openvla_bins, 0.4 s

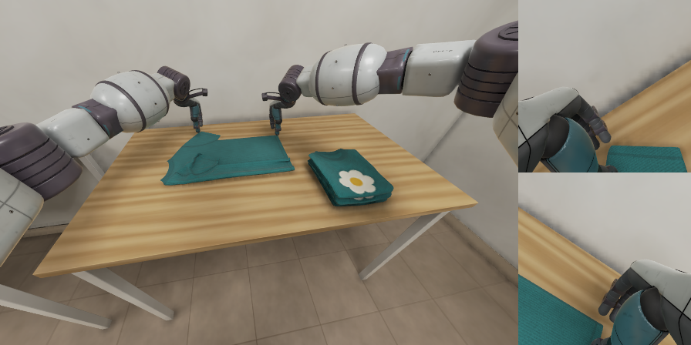R 78 -207 814, 1 74 67, -16 -66 73, 36, tips 21 29 153, 30 86 155, 6 86 154. L -294 -225 842, 0 75 67, 17 66 -74, 35, tips 21 -30 153, 30 -86 154, 6 -86 154. Base. Head -10 42. Camera 1247, 0 -74 -67

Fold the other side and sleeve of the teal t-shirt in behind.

128 130 129 128 128 128 77 128 128 128 128 128 128 128 128 128 128 129 130 128 128 128 76 128 128 128 128 128 128 128 128 128 128 128 128 128 128
